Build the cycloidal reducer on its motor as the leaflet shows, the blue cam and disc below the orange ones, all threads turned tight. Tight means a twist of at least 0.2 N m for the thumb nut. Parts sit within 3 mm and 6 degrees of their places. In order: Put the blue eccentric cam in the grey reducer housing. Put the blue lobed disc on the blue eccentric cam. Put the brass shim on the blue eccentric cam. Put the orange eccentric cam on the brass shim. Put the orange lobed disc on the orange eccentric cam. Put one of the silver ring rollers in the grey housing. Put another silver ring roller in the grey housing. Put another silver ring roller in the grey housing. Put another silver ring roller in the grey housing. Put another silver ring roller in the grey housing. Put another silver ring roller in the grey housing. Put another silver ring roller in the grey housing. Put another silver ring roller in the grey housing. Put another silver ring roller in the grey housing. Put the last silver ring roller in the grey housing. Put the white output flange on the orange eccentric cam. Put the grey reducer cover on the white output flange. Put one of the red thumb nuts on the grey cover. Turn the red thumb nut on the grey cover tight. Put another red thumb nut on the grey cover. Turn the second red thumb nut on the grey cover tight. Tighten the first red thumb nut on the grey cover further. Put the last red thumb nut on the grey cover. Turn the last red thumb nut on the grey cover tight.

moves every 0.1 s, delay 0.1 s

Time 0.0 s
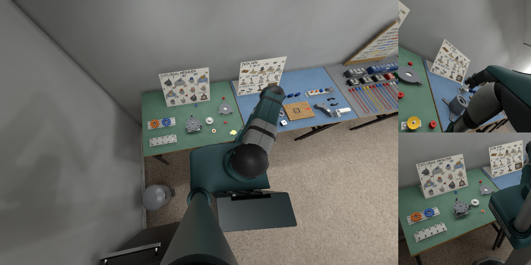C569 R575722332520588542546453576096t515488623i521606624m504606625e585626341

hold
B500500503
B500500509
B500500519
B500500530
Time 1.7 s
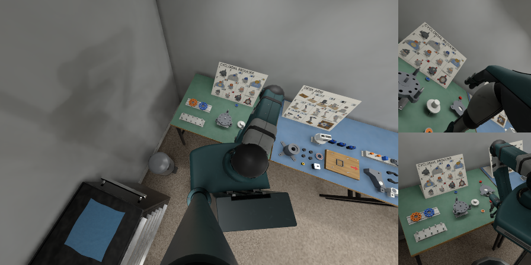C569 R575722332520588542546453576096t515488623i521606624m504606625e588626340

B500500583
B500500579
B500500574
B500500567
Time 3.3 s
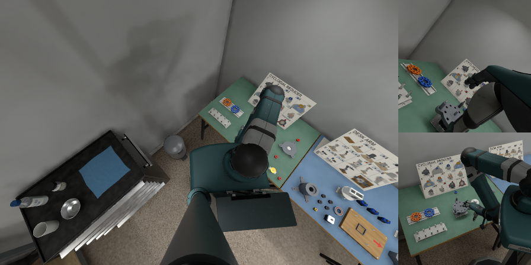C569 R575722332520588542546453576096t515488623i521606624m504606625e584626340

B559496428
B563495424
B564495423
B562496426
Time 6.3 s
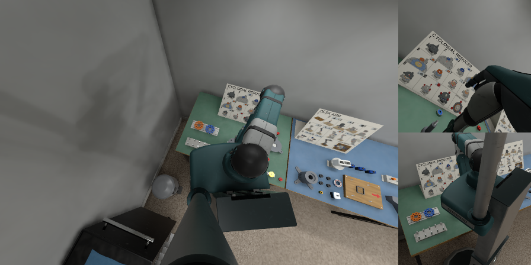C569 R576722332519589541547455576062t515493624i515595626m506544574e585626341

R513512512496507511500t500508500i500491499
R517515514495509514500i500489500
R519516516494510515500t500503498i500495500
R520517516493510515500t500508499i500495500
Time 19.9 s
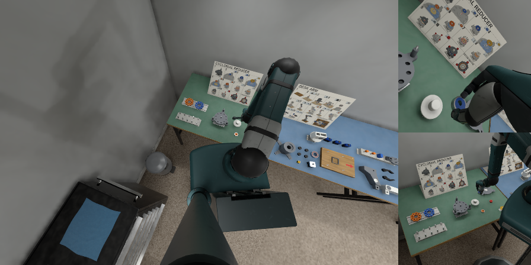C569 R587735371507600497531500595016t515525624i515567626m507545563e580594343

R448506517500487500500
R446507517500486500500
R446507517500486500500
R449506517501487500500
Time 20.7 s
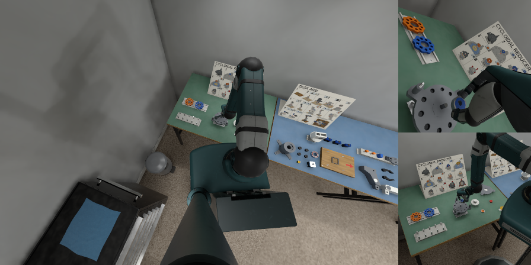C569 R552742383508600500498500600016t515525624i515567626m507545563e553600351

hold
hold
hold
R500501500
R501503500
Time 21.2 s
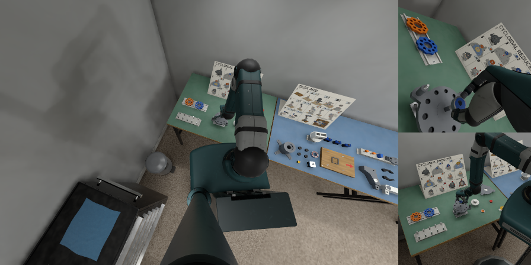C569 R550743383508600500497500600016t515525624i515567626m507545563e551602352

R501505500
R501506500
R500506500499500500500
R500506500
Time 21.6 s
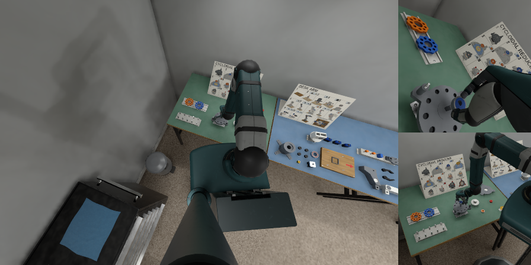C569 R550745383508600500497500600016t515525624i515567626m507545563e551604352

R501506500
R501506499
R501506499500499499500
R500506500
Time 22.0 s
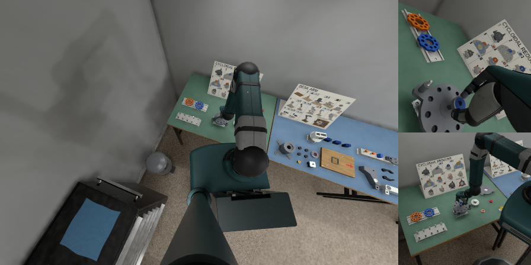C569 R551748383508600499497501600016t515525624i515567626m507545563e551606352

R500505500500500500500
R500504500
R500504500
R500505500
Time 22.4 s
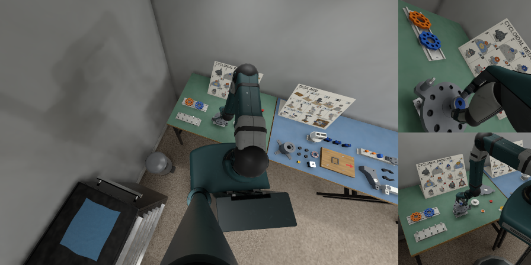C569 R551750383508600499497501600016t515525624i515567626m507545563e551609352

R500505500
R500506500
R500506500
R500506500
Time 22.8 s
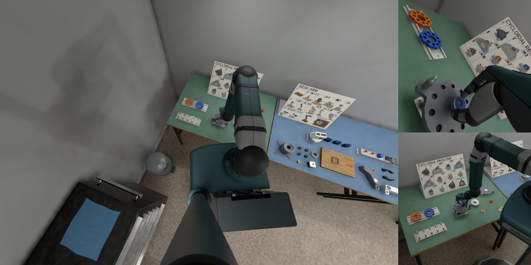C569 R551752383508600499497501600016t515525624i515567626m507545563e551611352

R500506500
R500506500
R500505500
R500503500
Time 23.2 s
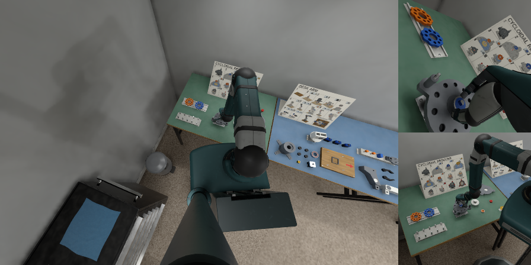C569 R551755383508600499497501600016t515525624i515567626m507545563e551613352

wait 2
Rt501507498i501493498
Rt500502500i500498500
Rt500499500i500501500
Rt500497500i500503500
Rt500495500i500505500
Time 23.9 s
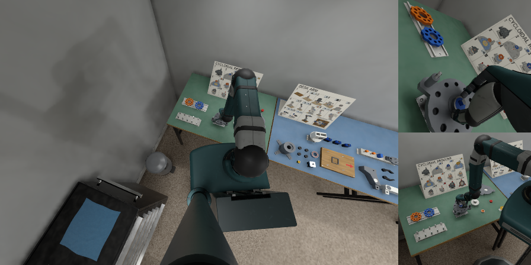C569 R551755383508600499497501600018t515524625i515568626m507545563e551614352

Rt500491500i500510500m500499505
Rt500494500i500507500m500498507
Rt500497500m500498507
Rm500500506
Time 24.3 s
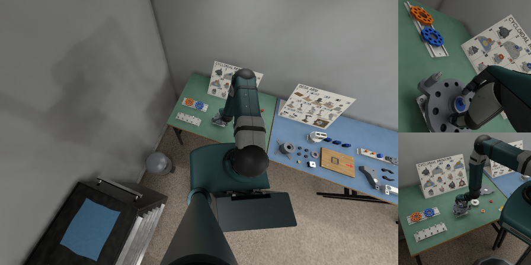C569 R551755383508600499497501600028t515516625i515577626m507543568e551614352

Rm500501504
Rm500501503
hold
R500499499
R500497499
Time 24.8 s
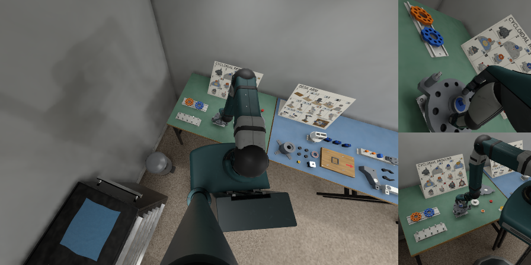C569 R551755383508600499497501600029t515516625i515577626m507543574e551614352

R500494499
R500491500
R500489500
R500489500
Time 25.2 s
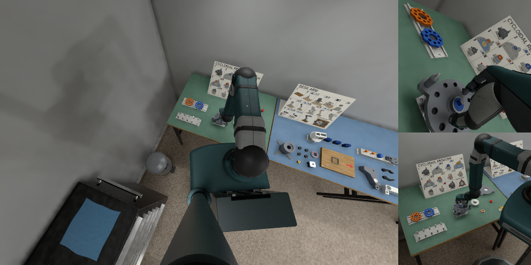C569 R551753383508600499497501600029t515516625i515577626m507544574e551612352

R500489500
hold
hold
hold
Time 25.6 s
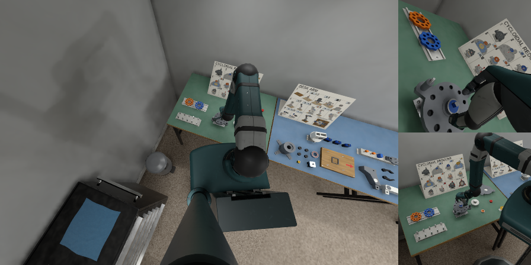C569 R551749383508600499497501600029t515516625i515577626m507544574e551608352

hold
R501499500
hold
R500499500e499499499
Re500499499
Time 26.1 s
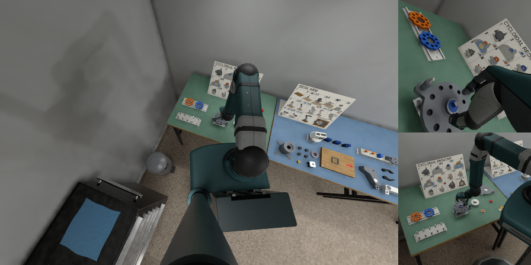C569 R551749383508600499497501600029t515516625i515577626m507544574e551608352

Re500499499
Re500499498
Re500499498
Re500499498
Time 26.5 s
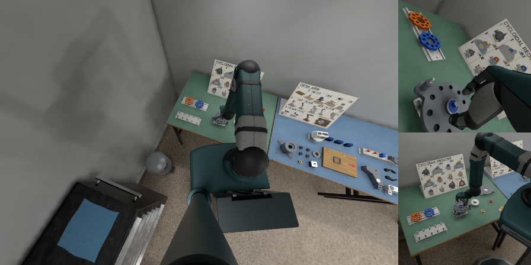C569 R551744383508600499497501600029t515516625i515577626m507544574e551603352

Re500498497
Re500499497
R500499500e500499496
Re500499495
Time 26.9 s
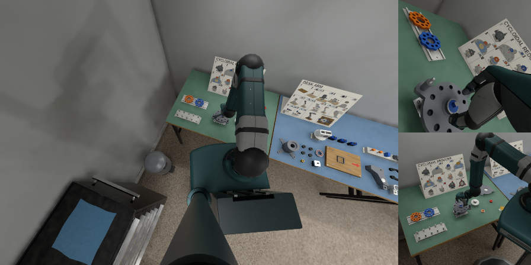C569 R551737383508600499497501600029t515516625i515577626m507544574e551596351

Re500500494
Re500500494
R500500500e500500494
Re500500494
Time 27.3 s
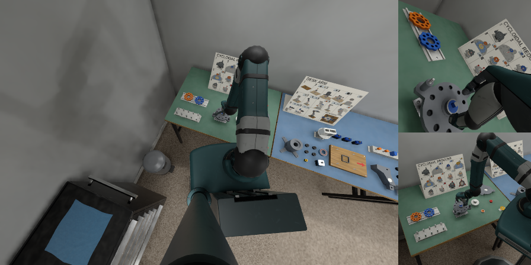C569 R551728383508600499497501600029t515516625i515577626m507544574e551587349

Re500501493
Re500501492
Re500501491
Re499501491
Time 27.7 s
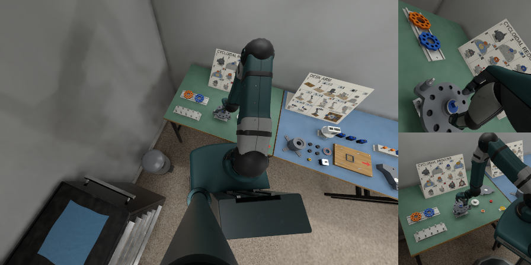C569 R551719383508600499497501600029t515516625i515577626m507544574e551579346

Re499501491
Re499502490
Re499502489
R500501500e499502490
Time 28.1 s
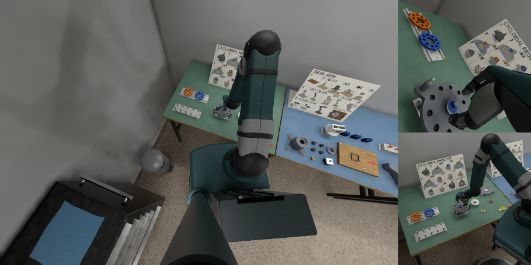C569 R551711383508600499497501600029t515516625i515577626m507544574e550570342

Re500502492
Re500502494
hold
Re500501497
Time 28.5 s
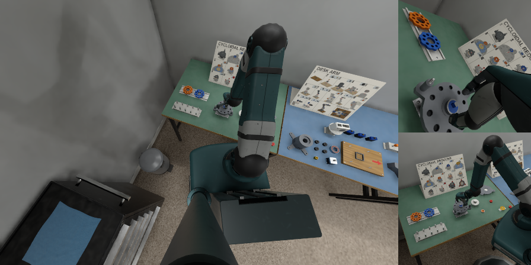C569 R551705383508600499497501600029t515516625i515577626m507544574e550565339

hold
hold
hold
hold
R500493500t500494500i500506500
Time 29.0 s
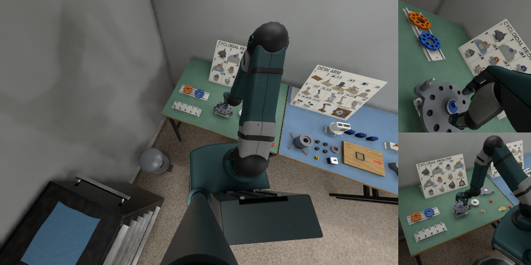C569 R551704383508600499497501600029t515516625i515577626m507544574e550564338

R498485502t500482500i500518500
R488480511500497500500t500476499i500524499
R476481521500494500500
R465486530500492500500
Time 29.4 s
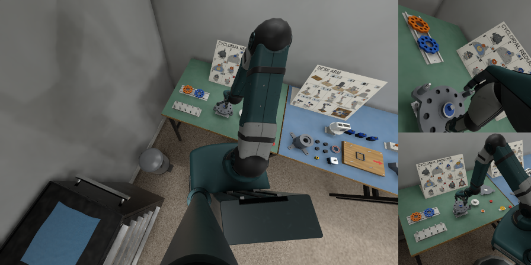C569 R549699385508600499495501600053t515501625i515594626m507544574e548561335

R460494534500492500500
R458501536501492501500
R457507536501492501500
R458513535500493501500
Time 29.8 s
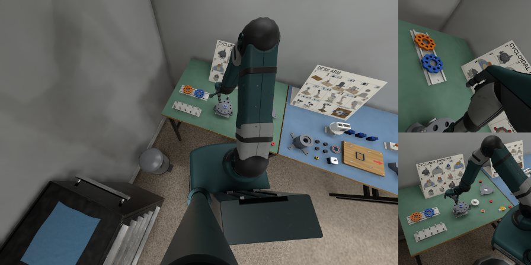C569 R534696398508600500484501599066t515492624i515602625m507544574e541561336

R459518535500493501500
R459521534501494501500
R460522533501494501500
R462523531501495501500
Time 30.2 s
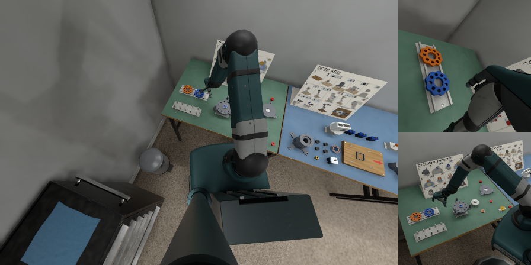C569 R518702412507600501475501597066t515492624i515602625m507544574e532573342

R467522528501496501500
R478521518501497500500
R489518509
R496511502
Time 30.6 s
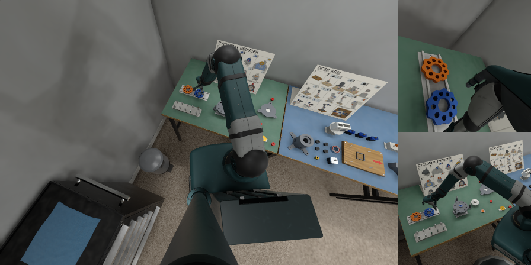C569 R505711423507600501469501595066t515492624i515602625m507544574e526586346

hold
hold
R500500500500500500500
hold
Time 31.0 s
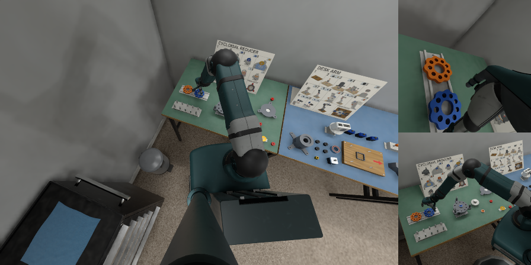C569 R504714424506600502468500595066t515492624i515602625m507544574e525589347

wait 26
R500506500
R500513500
R500521500
R500525500
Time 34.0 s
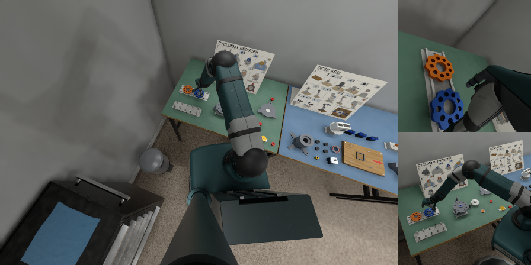C569 R504717424506600502468500595066t515492624i515602625m507544574e525591348

R500523500
R500517500
R500509500
hold
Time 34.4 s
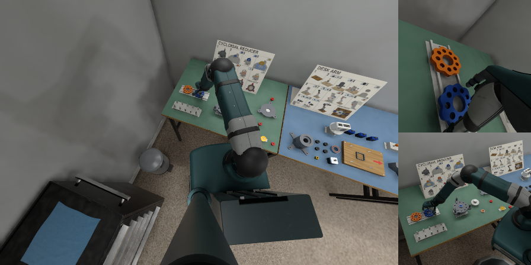C569 R504726424506600502468501595066t515492624i515602625m507544574e525599349

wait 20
Rt500504501i500497501
Rt500508501i500493501
hold
Ri500496500
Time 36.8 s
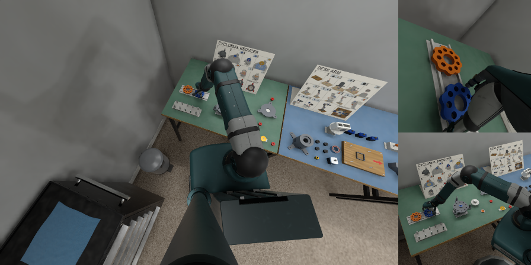C569 R504726424506600502468500595061t515495624i515599626m507544574e525600349

Rt500504500i500497500
Rt500504500i500497500
Rt501500500i500501500
Rt500501500i500499500m500500499
Rt500502500i500497500m500500498
R501500500500502501500m500500497
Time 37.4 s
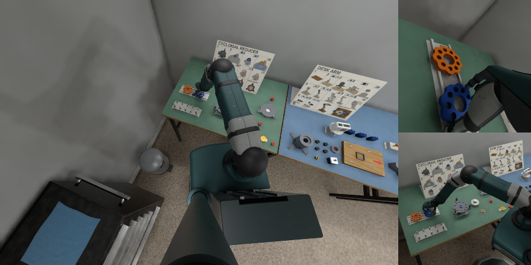C569 R504726424506600502468500595055t515500624i515595626m507544574e525600349

R501500500499504503500t500503500
R501499500499506504500
R501499501499507505500
R501499501499505504500
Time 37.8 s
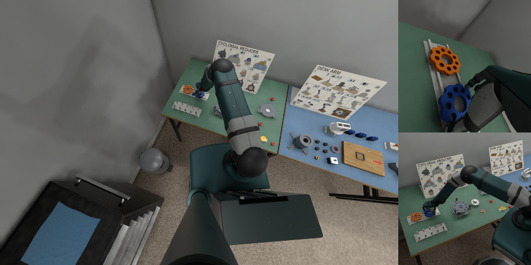C569 R504726424503600501473500596053t515500624i515594625m507544571e525600349

hold
R500500500
R500500500500500500500
Rt500504501i500496501
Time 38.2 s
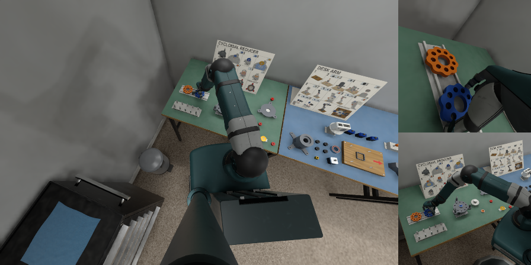C569 R504726424500600500477500597053t515501624i515594625m507544571e525600349

Rt500508501i500492501m500500499
Rt501512501i501488501m500500497
Rt501513501i501488501
Rm500500497
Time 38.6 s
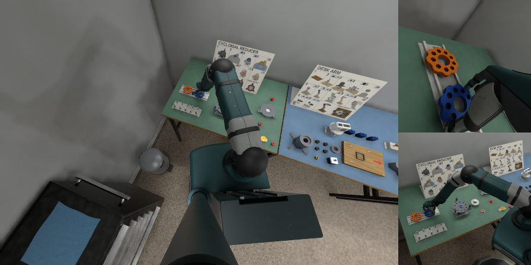C569 R504726424500600500477500597052t515501625i515593626m507544570e525600349

R500497499t500512500i500488501m500500497
R500493499m500500497
R502487499m500500497
R504483497
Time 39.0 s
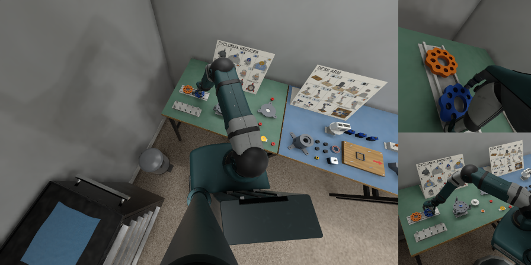C569 R504725424500600500477500597051t515502625i515593626m507544566e525599349

R512476490500502500500
R522471480500503500500m500501499
R531468473500505500500
R537469469500506500500
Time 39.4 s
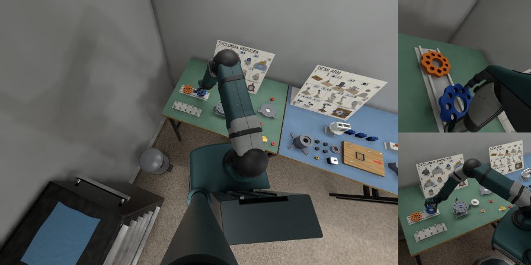C569 R509716420500600500480500598051t515502624i515593626m507544564e528588347

R539470467499506500500
R539471466499506500500
R540472466499507500500
R541473466499508500500
